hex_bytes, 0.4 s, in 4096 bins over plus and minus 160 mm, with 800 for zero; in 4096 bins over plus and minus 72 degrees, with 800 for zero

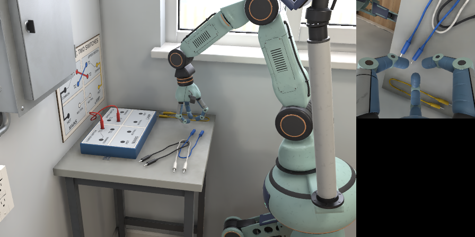R 61 610 1279, 19 98 -4, -93 19 31, 26, tips 0 -21 132, 18 10 133, -18 11 133. Base. Camera 1465, 1 43 90, 100 -1 0

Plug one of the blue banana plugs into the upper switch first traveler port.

81A81D8D5800800800D04800800800800800800800800800800800800
